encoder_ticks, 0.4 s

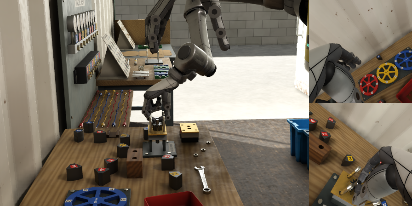R joints 84 63 -125 129 12 -58 122, 547 -215 954, 1 0 -100, 100 -1 1, 0, tips 18 42 122, 20 63 124, 7 48 68, -11 46 60. L joints 85 102 -67 122 -92 67 -136, 499 342 1265, 0 0 -100, -100 0 0, 104, tips 9 10 133, 25 -112 135, 6 -113 135, -11 -113 131. Torso joints 832. Base. Camera 570 1071 1349, -1 -97 -25, -100 2 -2
2999,2762,621,3514,2186,1384,3441,0,18,42,122,20,63,124,7,48,68,-11,46,60,3019,3213,1285,3432,1002,2811,504,104,9,10,133,25,-112,135,6,-113,135,-11,-113,131,832,0,0,2048

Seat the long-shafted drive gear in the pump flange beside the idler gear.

2995,2760,622,3511,2183,1385,3442,0,18,43,121,20,61,123,7,48,68,-11,46,60,3019,3213,1285,3432,1002,2811,504,104,9,10,133,25,-112,135,6,-113,135,-11,-113,131,832,0,0,2048
